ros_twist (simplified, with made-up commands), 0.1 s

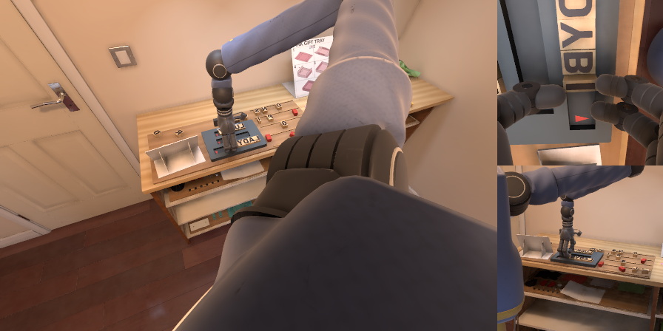R 511 -584 49, 1 -1 -100, -73 69 -1, 27, tips 0 -26 159, 15 24 160, -15 22 159. Base. Head -59 51. Camera 93 -75 708, 32 -53 -78, -86 -52 0

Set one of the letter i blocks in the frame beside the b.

twist: {linear: {x: 0.002, y: 0.001, z: -0.023}, angular: {x: 0.00, y: 0.00, z: 0.00}}
gripper: {position: 0.024}
thumb: {thumb_x: 0.000, thumb_y: 0.000, thumb_z: 0.000}
index: {index_x: 0.000, index_y: 0.000, index_z: 0.000}
middle: {middle_x: 0.000, middle_y: 0.000, middle_z: 0.000}
cmd_vel: {linear: {x: 0.000, y: 0.000}, angular: {z: 0.00}}
head: {pan: 0.00, tilt: 0.00}
